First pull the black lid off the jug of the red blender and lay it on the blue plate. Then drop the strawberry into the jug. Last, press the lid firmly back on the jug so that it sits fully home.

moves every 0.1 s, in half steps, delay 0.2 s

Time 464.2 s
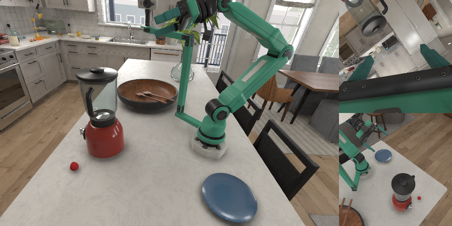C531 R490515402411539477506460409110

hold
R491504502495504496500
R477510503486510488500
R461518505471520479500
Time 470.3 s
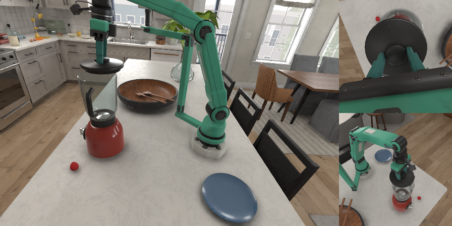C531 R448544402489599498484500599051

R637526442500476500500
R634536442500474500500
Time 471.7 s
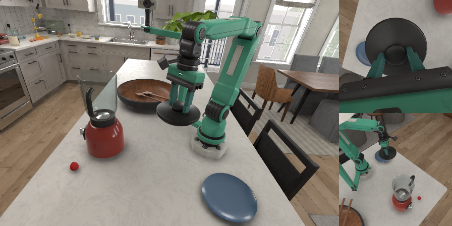C531 R518574372492599492425500566051

R610592450500448500500
R609596451500448500500
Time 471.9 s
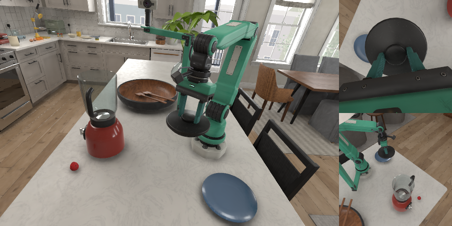C531 R527581368494599491417500555051

R609600451500448500500
R606604451500450500500
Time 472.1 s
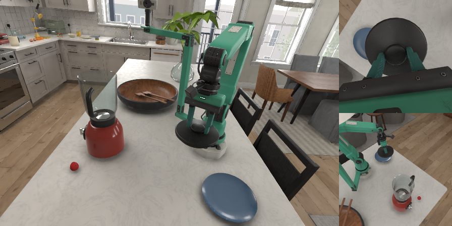C531 R535588365495599490410500543051

R604606452500452500500
R601610454500454500500
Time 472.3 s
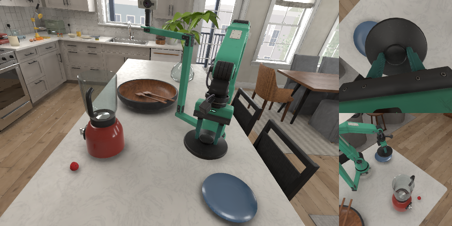C531 R543596361497599490405500530051

R597614458500458500500
R591618460500462500500
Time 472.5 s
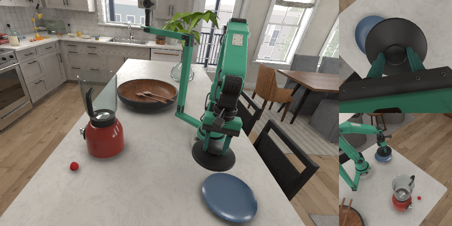C531 R551605358498599489402500517051

R583622464500466500500
R571616471500472500500
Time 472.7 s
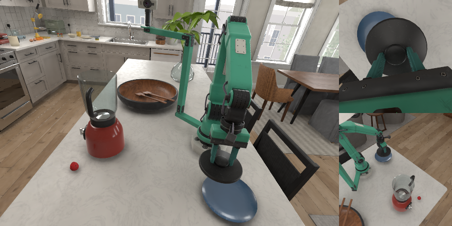C531 R558614354499599489400500507051

R556606477497478500500
R536588485
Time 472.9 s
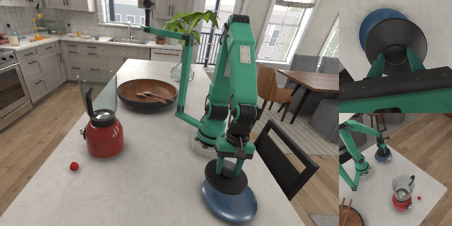C531 R563624352500599490400500498051

R520566490
R511542494500496500500
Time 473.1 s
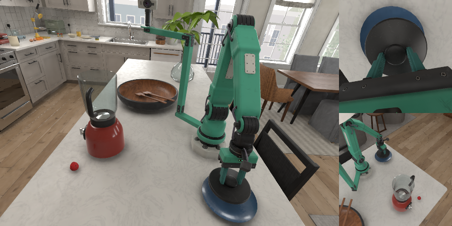C531 R567631351501599489400500493051

hold
R502508499
